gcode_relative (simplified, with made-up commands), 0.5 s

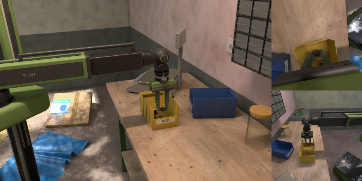R 498 569 854, 1 1 -100, -62 -78 -2, 32. Camera 1076 -394 1423, -56 73 -39, 80 59 -4

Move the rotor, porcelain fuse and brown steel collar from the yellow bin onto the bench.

G91 G1 X64.1 Y-50.2 Z-0.2 A-0.3 B-0.1 C0.0 S22.0
